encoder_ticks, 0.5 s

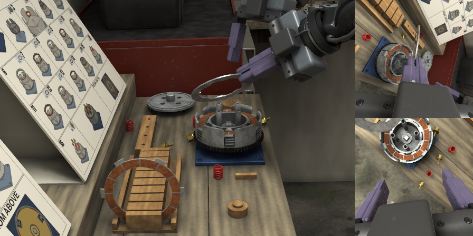R joints -13 -6 3 103 -45 -74 -10, 384 -128 151, 22 26 -94, 77 -64 0, 94. L joints -26 -8 -14 102 -8 -25 45, 410 26 177, 74 -37 -56, 24 -64 74, 1. Torso joints 786. Base. Camera 472 873 468, 6 -92 -40, -100 -5 -5
1903,1980,2086,3223,1540,1206,1930,94,1751,1956,1894,3208,1959,1762,2560,1,786,0,0,2048

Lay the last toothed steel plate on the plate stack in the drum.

1903,1981,2085,3223,1541,1207,1930,94,1757,1941,1884,3050,1936,2050,2719,0,786,0,0,2048
